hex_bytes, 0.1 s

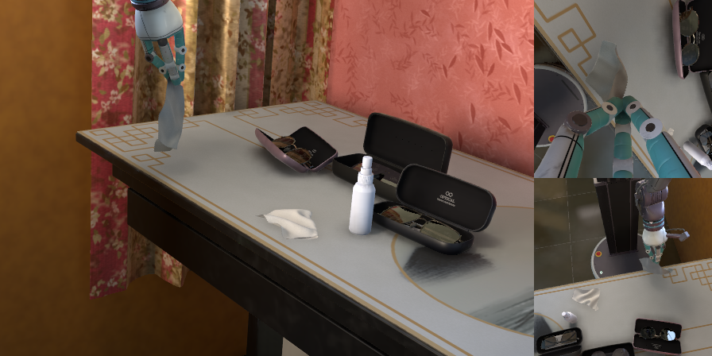R -130 291 1287, 26 92 29, 91 -13 -39, 0, tips 0 -7 125, 4 2 128, -4 2 127. Camera 460, 2 34 94, 100 -6 0

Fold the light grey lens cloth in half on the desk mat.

89E7BA8208218369DEF28800800800800800800800800800
